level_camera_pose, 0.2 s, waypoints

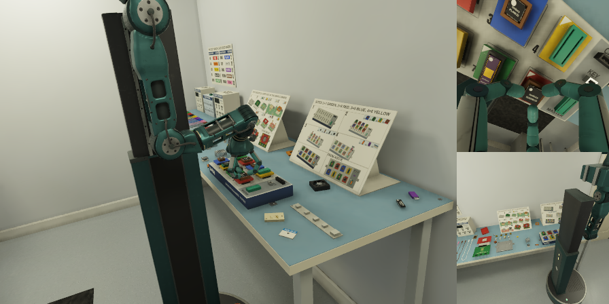R 5 440 1013, 0 100 0, 40 0 -92, 33, tips 0 -24 136, 22 13 137, -22 13 136. Base. Camera 509, -4 32 95, 99 11 0
R501610503500600500540500408033t500500500i500500500m500500500 B500500500

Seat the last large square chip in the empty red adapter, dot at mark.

R501609503500600500540500408030t500499500i497498498m502499499
